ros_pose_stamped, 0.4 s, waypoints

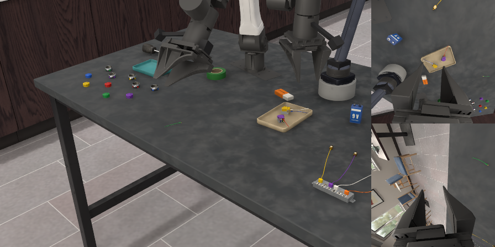R 498 -92 155, 66 23 -72, -68 -23 -70, 45. L 198 89 135, 2 -4 -100, 93 -38 4, 45. Camera 963 876 597, -42 -78 -47, -86 50 -7
right_pose: {position: {x: 0.4982, y: -0.0916, z: 0.1552}, orientation: {x: -0.755, y: 0.538, z: -0.217, w: 0.307}}
right_gripper: {position: 0.0450}
left_pose: {position: {x: 0.1982, y: 0.0893, z: 0.1351}, orientation: {x: 0.829, y: 0.558, z: -0.002, w: 0.023}}
left_gripper: {position: 0.0450}

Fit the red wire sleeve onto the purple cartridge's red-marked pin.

right_pose: {position: {x: 0.4982, y: -0.0916, z: 0.1553}, orientation: {x: -0.755, y: 0.538, z: -0.217, w: 0.307}}
left_pose: {position: {x: 0.1950, y: 0.0938, z: 0.1366}, orientation: {x: 0.829, y: 0.559, z: -0.001, w: 0.017}}
